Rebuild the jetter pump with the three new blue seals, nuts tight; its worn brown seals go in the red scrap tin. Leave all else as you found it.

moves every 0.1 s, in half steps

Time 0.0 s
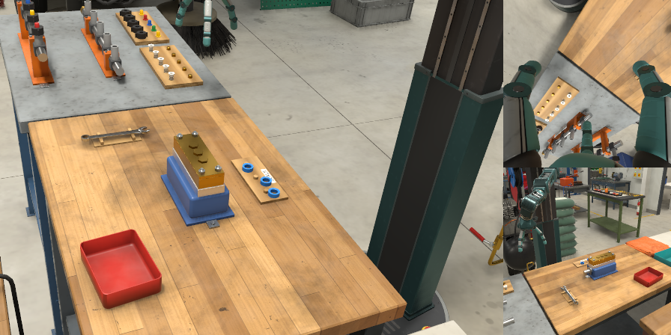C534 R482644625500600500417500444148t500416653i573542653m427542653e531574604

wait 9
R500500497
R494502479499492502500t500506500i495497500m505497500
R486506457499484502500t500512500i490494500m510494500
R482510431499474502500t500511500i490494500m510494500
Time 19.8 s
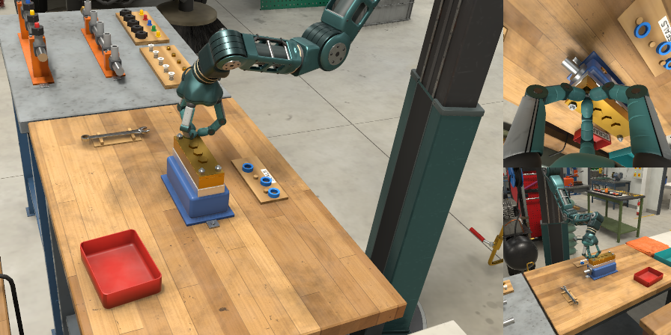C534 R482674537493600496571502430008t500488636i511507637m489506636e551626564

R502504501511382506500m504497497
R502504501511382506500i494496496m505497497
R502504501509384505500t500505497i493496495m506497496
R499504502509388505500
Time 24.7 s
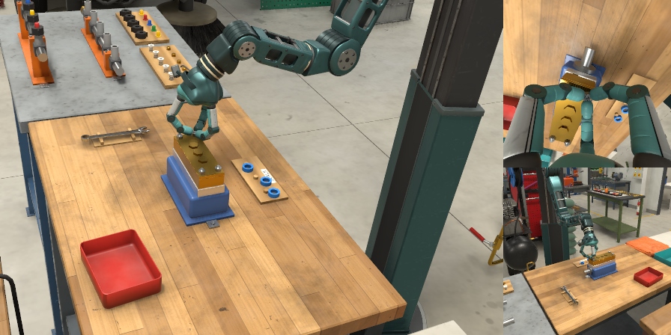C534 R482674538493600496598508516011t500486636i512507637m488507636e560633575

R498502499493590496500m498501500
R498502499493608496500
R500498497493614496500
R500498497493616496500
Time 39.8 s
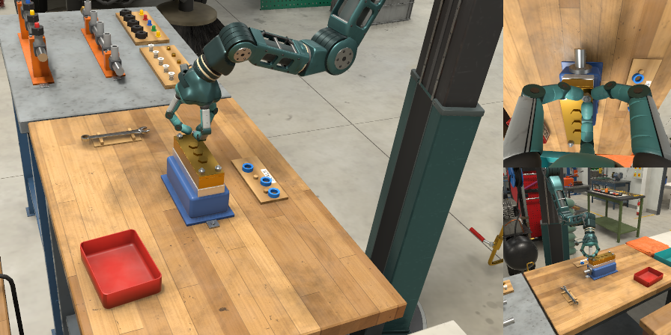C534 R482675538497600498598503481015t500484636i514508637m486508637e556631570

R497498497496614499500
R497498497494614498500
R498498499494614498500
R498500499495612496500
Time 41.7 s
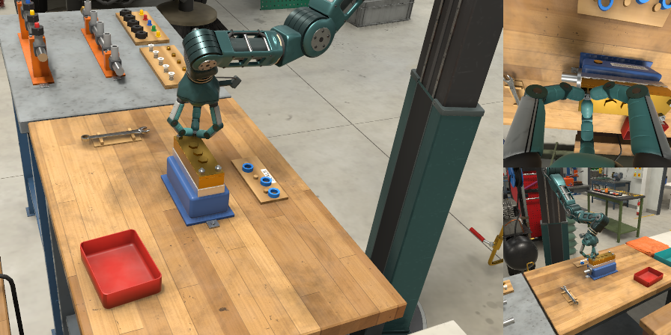C534 R482674538495600498503498400010t500487637i513507638m489506637e540616558

R500502500500480500500t500503498i494497496m504497497
R500502500502458501500
R500502500504428501500
R502502501504400501500t500503498
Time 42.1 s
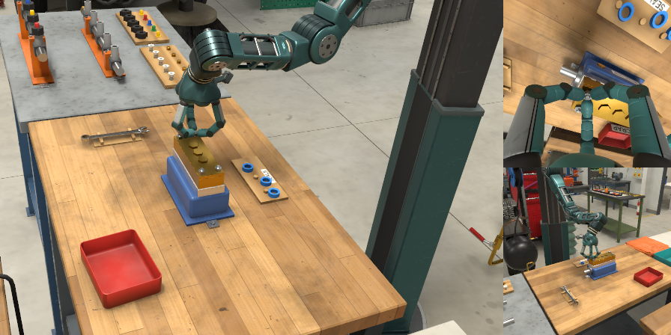C534 R482674537496600498543500409010t500487636i512507637m490506636e544620560

R502502501505388504500t500504498i493496496m504498497
R502502501505386504500t500504497i493496495m505497496
R502502501506386502500
R499502502505386504500t500505496i492495494m507496495
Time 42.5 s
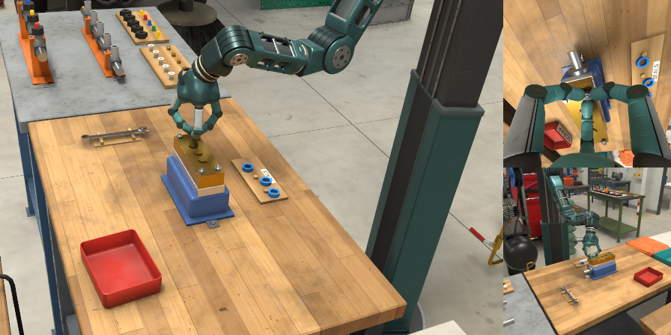C534 R482674537497600498596503473010t500487636i512507637m489506636e554629568

R500502503505386504500
R499502502505394504500t500506496i490494493m508495494
R497502503502432504500
Rt500507495i489493492m509495493
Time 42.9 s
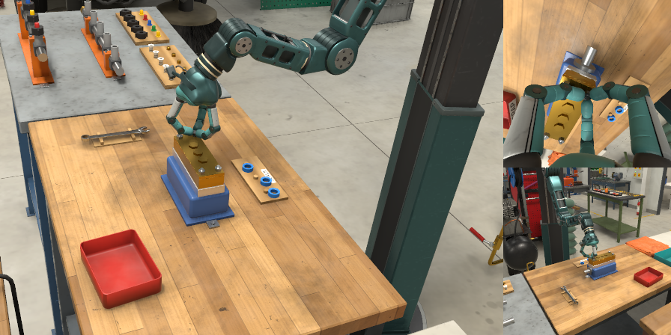C534 R482674537495600498594505533010t500487636i512507637m489506636e558632574

R496502502t500508495m510494493
Ri488493491m511494492
Rt500506496i490494493m509495494
Rt500502499i497498498m503498498
R496502502500508500500t500499500i501500500m499500500
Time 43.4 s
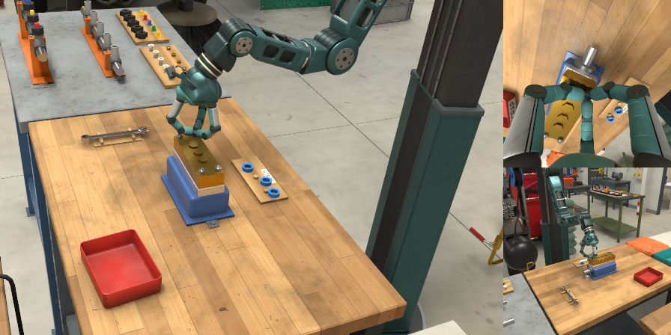C534 R482674537495600498594505533010t500487636i512507637m489506636e558632575

R497502500501534498500t500498500i501501500m499501500
R497502500500562497500t500497500i502501500m498501500
R498502499500590497500
R498502499501610496500t500499500
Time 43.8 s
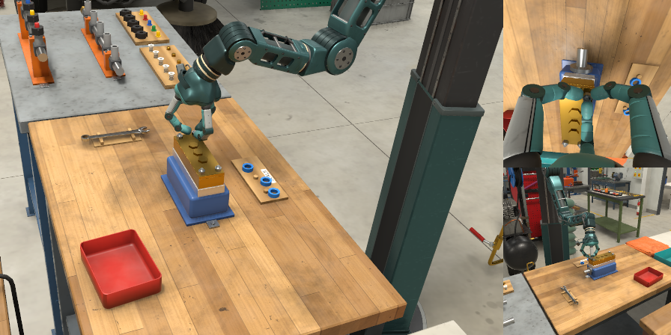C534 R482674538497600500599503490014t500484636i514508637m487508636e556631571

R500500497500616497500
R498498499498618499500
R498498499497618497500
R497498500497610497500
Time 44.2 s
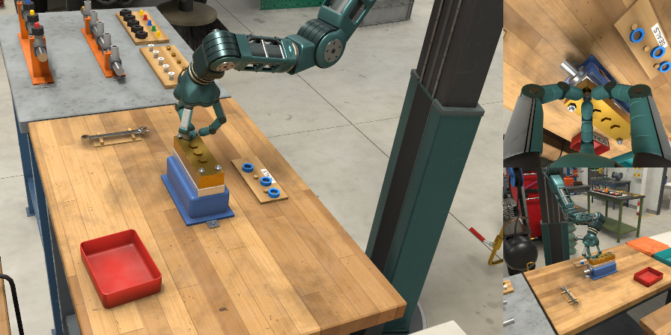C534 R482674537499600500556500417015t500484636i514508637m487508636e546622561

R499498502500570497500
hold
R500500500500502500500
Rm499500501
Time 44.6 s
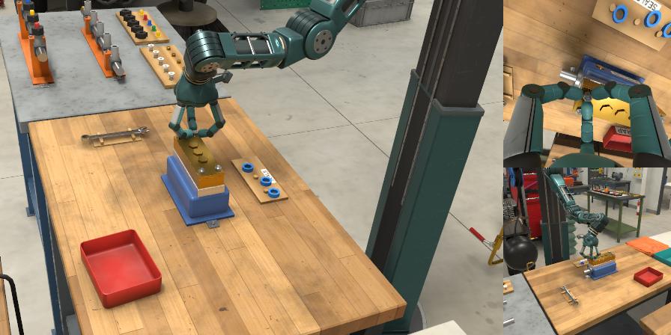C534 R482674538500600500527500404015t500484636i514508637m487508636e541617558

Rt500503501i497498500m502499501
R501498498t500505501i495497500m504498501
R501498498500494500500m504497500
R498498499500468500500t500500499i500500499m505497499
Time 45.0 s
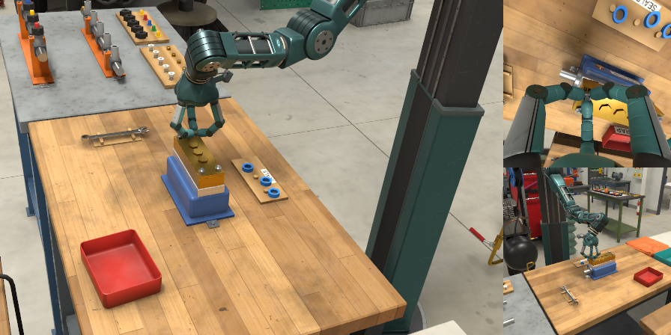C534 R482674538500600500529500404010t500487637i512507638m489507637e542618558

R498500499500440500500t500505496i493496494m507496495
R501502498500412500500t500514489i481489482m517490484
R502502501500392500500t500520483i473484471m524486473
R502502501500384500500t500522481i472483468m525485470
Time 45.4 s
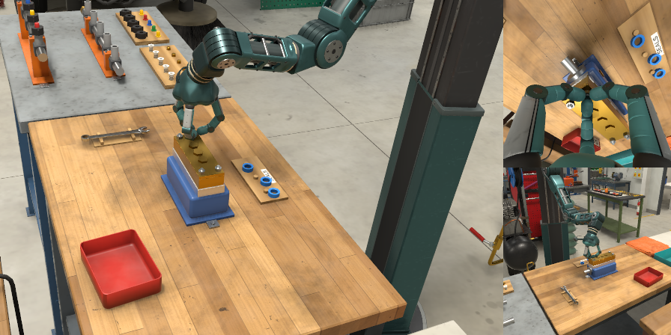C534 R482674537501600500580499439008t500488636i512507637m491505636e549625564

R502502501500382500500t500522480i471483466m526485468
R500502503500382500500
R499502502499390502500
R499500502499432502500
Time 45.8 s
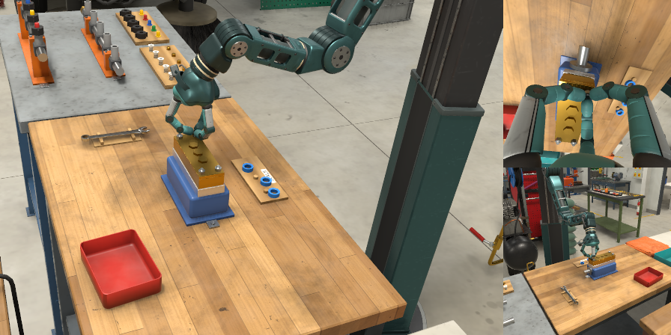C534 R482674537500600501598500521007t500488636i512507637m491505636e555631572

R497500500497476500500
R497500500498496499500
hold
Rt500517486i476486476m522488477
R497500500500502500500t500506496i490494494m509495494
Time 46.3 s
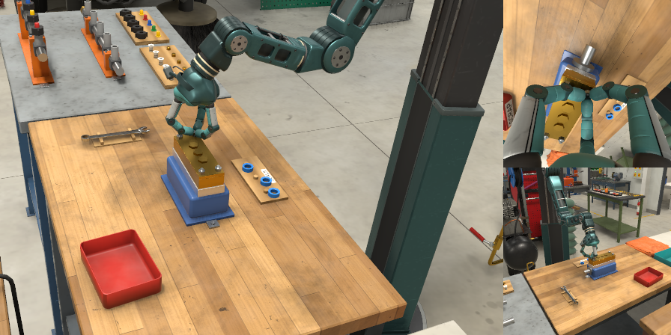C534 R482674537500600500595500532007t500488636i512507637m491505636e556631573

R497502500500504500500t500499500i500500501m500500501
Rt500498500i501501500m499501500
R497502500500506497500t500497500i502501500m498501500
R497502500500522497500t500497500i502501499m498501499
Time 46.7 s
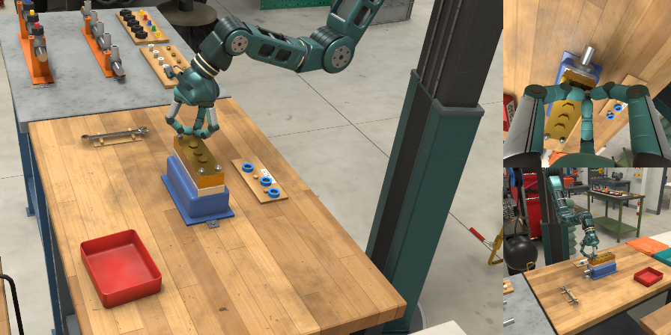C534 R482674537500600500595500530011t500486636i513507637m489506637e555631573

R499502502500542500500i503502500m498501500
R500502500500572500500i502501500m498501500
R501500498500598500500
R501500498500610500500
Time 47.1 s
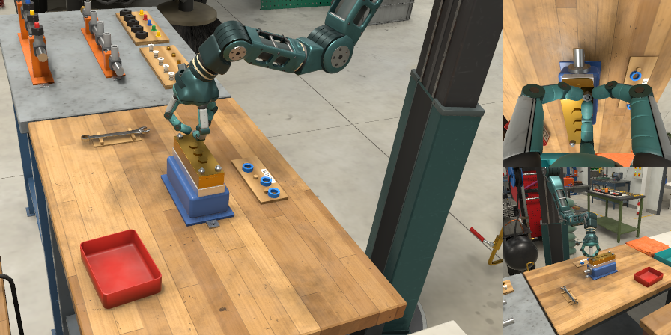C534 R482674537501600500598499479015t500485636i515509637m487508637e554629569

R498500499500612500500
R498500499500612500500i499500500
R498500499500612500500t500499501
R498498499501612498500m499500500
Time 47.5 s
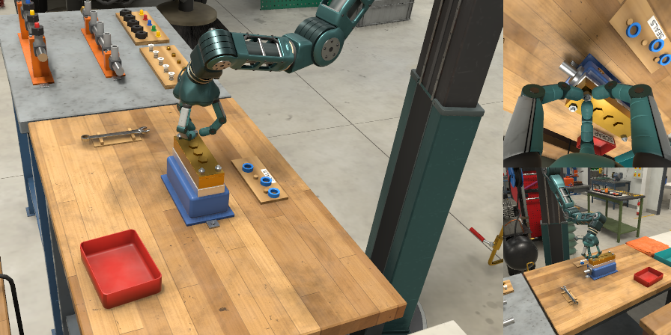C534 R482674537500600499549499413015t500484636i515508637m487508637e545621560

R499498502501604498500
R499498502502566501500
hold
hold
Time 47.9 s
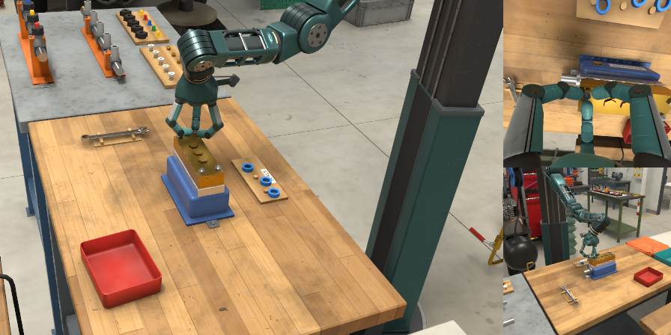C534 R482674537499600500501500400016t500484636i514508637m486508636e537613556

hold
Rt500505500i495497499m504498500
R499502502500498497500
Rt500505500i495497500m504498500
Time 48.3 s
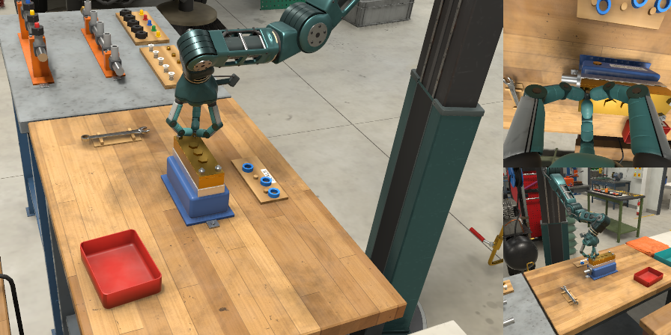C534 R482674537500600500502500400010t500487637i512507637m488507636e537613556

R500504500500494500500t500499500i500500499m504498500
R500504500500478500500t500501499i498499499m501500500
R500504500500458500500t500504497i494497496m504498497
R500504500500428500500
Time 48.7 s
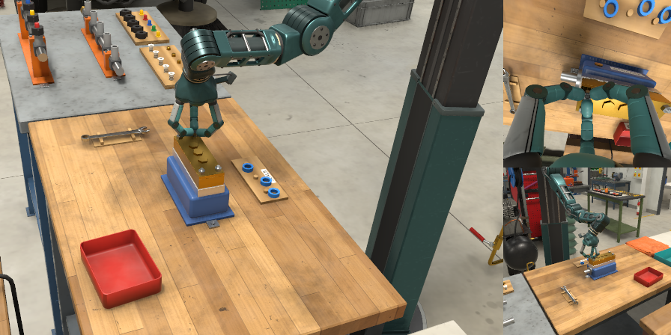C534 R482674537500600500518500402009t500487637i512507637m490506636e540616557

R500504500500402500500
R502504501500388500500i493496496m505497497
R502504501500386500500t500504497i493496495m505497496
R502504501500386500500t500505497i492495494m506496495
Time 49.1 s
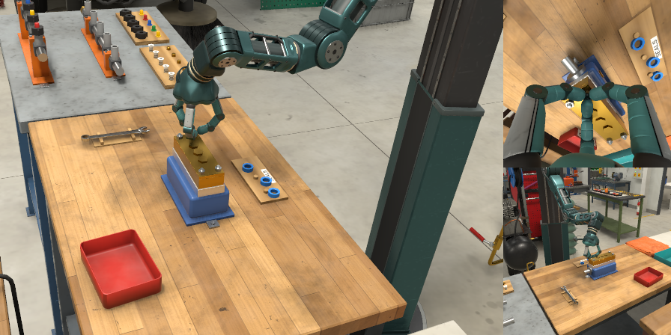C534 R482674537501600500582499442009t500487636i511507637m489506636e550625564

R500504500500386500500
R499504502499386502500t500506497i491495494m508496494
R499504502499392502500
R499502502500432503500t500507496i490494492m509495493
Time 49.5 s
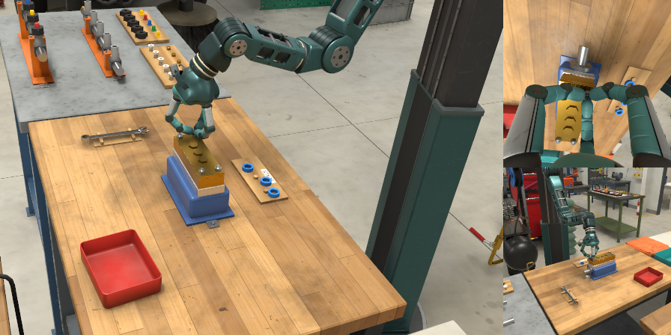C534 R482673537501600500598499522008t500488636i511507637m489506636e555630572

R499504502499476502500
Ri489493492m511494492
Rt500508495i488493491m511494491
Rt500506496i491494493m509495493
Rt500502499i497498498m503498498
